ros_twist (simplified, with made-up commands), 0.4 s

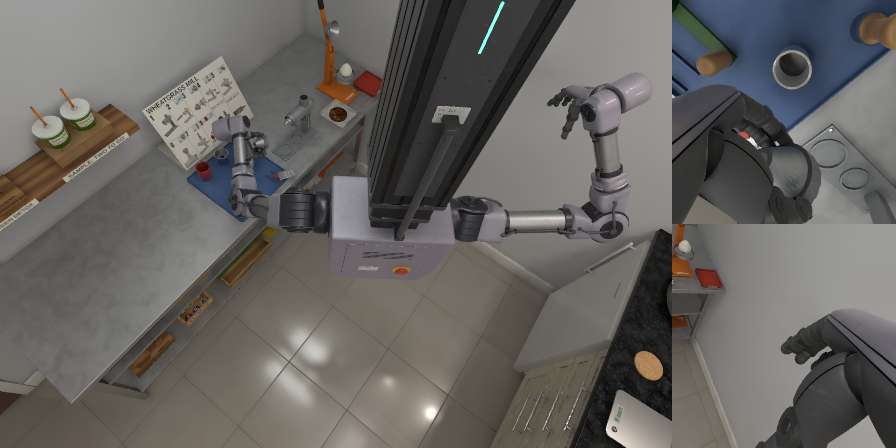R 314 -486 677, 0 0 -100, 100 0 0, 96, tips 15 -12 123, 26 105 124, 5 106 125, -16 106 122, -40 102 103. L 590 418 160, 62 -67 -40, 39 -18 90, 49, tips 15 -16 124, 23 -79 126, 5 -82 125, -13 -73 121, -33 -72 109. Base. Camera -467 182 1475, 46 -6 -88, 1 -100 7

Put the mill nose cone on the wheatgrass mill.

right_twist: {linear: {x: 0.000, y: 0.000, z: 0.000}, angular: {x: 0.00, y: 0.00, z: 0.00}}
right_gripper: {position: 0.096}
right_thumb: {thumb_x: 0.000, thumb_y: 0.000, thumb_z: 0.000}
right_index: {index_x: 0.000, index_y: 0.000, index_z: 0.000}
right_middle: {middle_x: 0.000, middle_y: 0.000, middle_z: 0.000}
right_ring: {ring_x: 0.000, ring_y: 0.000, ring_z: 0.000}
right_little: {little_x: 0.000, little_y: 0.000, little_z: 0.000}
left_twist: {linear: {x: 0.139, y: -0.152, z: 0.021}, angular: {x: -0.81, y: -0.36, z: 0.43}}
left_gripper: {position: 0.035}
left_thumb: {thumb_x: 0.000, thumb_y: 0.000, thumb_z: 0.000}
left_index: {index_x: 0.000, index_y: 0.000, index_z: 0.000}
left_middle: {middle_x: 0.000, middle_y: 0.000, middle_z: 0.000}
left_ring: {ring_x: 0.000, ring_y: 0.000, ring_z: 0.000}
left_little: {little_x: 0.000, little_y: 0.000, little_z: 0.000}
cmd_vel: {linear: {x: 0.000, y: 0.000}, angular: {z: 0.000}}
